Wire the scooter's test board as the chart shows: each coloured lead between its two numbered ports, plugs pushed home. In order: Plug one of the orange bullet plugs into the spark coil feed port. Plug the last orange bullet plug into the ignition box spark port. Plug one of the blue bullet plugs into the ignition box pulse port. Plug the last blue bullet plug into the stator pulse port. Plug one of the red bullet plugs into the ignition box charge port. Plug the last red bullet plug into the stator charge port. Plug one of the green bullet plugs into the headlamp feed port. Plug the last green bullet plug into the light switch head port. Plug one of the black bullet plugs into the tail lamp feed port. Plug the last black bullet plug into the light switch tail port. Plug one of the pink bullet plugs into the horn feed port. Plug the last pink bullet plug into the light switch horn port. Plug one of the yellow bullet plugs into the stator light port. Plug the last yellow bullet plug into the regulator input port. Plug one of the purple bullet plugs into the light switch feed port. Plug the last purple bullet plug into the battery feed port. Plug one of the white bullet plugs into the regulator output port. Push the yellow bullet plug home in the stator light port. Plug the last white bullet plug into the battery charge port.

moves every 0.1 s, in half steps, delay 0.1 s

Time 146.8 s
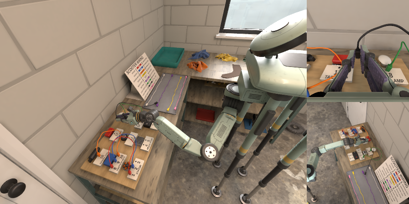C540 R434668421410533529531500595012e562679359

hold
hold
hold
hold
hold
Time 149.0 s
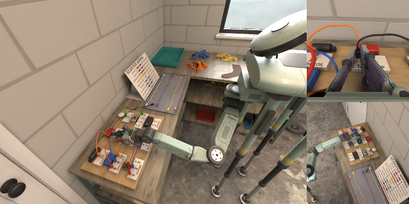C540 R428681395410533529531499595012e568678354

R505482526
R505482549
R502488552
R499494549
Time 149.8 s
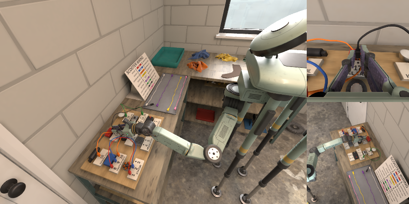C540 R428677406410534529531500595012e565679357

hold
hold
hold
hold
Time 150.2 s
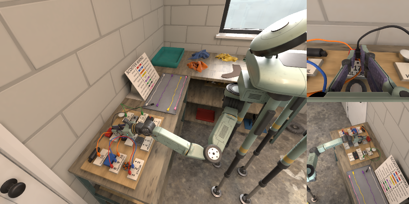C540 R428677406410533529531500595012e565679357

hold
R500496500
R501486502
R501474504
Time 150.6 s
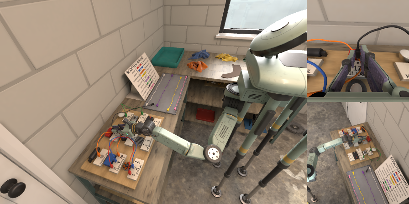C540 R428677406410533529531500595012e565678357

R504468511499500498500e492478496
R510470520e492478496
R515482535497500497500
R518498542497500497500
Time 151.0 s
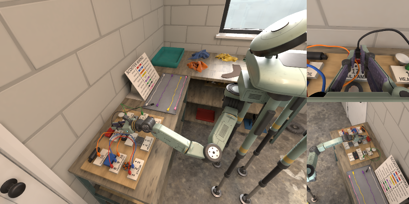C540 R429671409411534529531500595012e563675356

R515514539
R510526526499500498500
R504538511
R501544502
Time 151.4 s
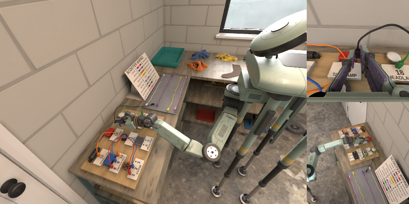C540 R432674416411536528531501595012e563678358

R497534491
R494520483
R494510479
R492504478
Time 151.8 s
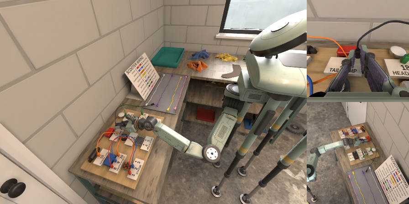C540 R431680414411536528531500595012e565681358

R491500476
R491500476
R492500478
R492500479
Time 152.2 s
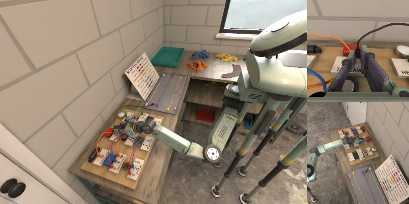C540 R430681409411537528531501595012e565679357

R494500483
R497500491e499490496
R499500496
hold
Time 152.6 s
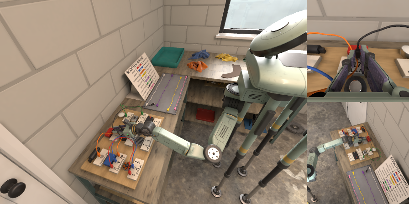C540 R429681406411536528531501595012e565678356

hold
hold
hold
R500488500498500494500
R498474501496500489500
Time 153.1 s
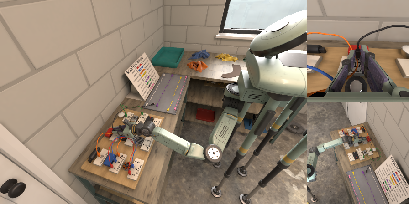C540 R429681406411537528531501595012e565678356

R496462500494500485500
R497460497495500481500
R499466485494500479500
R500478472494500477500
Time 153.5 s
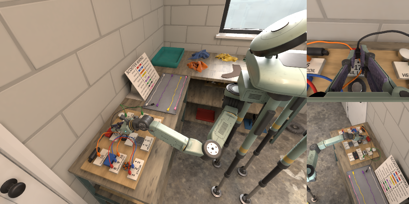C540 R428672405417550526531500595012e560665356

R503498467493500481500
R502512471494500485500
R501526480
R500534494499500496500
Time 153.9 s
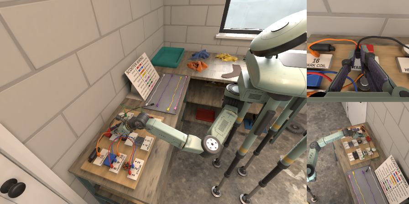C540 R428674399423559525531500595012e558660356

R499534498
R500524500
R500512500
R500504500
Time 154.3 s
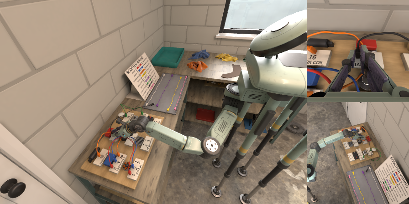C540 R428679399423560524531501595012e559663356

hold
hold
R503502503502500506500
R507502508504500511500
R510504511506500517500
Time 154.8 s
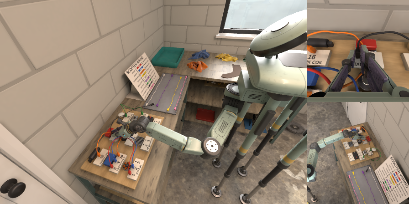C540 R429680400421557525531501595012e560665355

R511504513508500521500
R510506515509500524500
R506504517506500523500
R502502516505500519500
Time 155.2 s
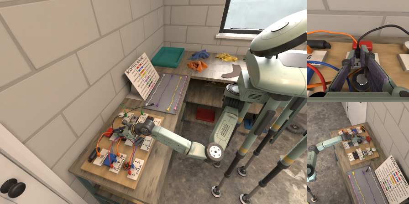C540 R431680403414542527531500595012e566674354

R497502514505500513500
R492500512
R489500510
R490500508
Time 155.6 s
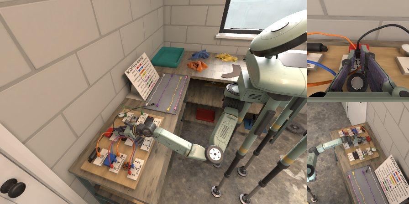C540 R429680405411537528531500595012e566678356

R494500507
R497500503
hold
hold
